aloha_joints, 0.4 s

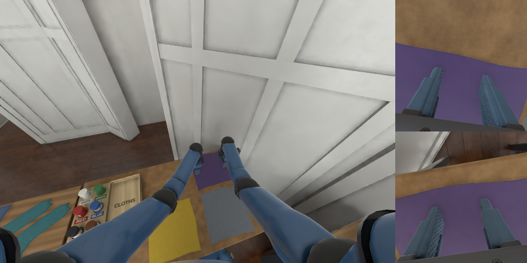R joints -1 36 49 0 -84 -104, 647 -205 39, 0 0 -100, -96 -27 0, 50. L joints -24 34 55 -1 -88 -50, 591 -9 53, 0 1 -100, 96 27 0, 50. Torso joints 725. Base. Camera 133 -4 874, 71 -2 -71, -4 -100 0
[-0.426, 0.585, 0.961, -0.010, -1.542, -0.872, 0.53, -0.021, 0.624, 0.850, -0.001, -1.464, -1.822, 0.53, 0.725, 0.000, 0.000, 0.000]

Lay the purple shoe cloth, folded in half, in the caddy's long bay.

[-0.429, 0.621, 0.805, -0.009, -1.416, -0.865, 0.53, -0.020, 0.648, 0.759, 0.000, -1.399, -1.823, 0.53, 0.725, 0.000, 0.000, 0.000]
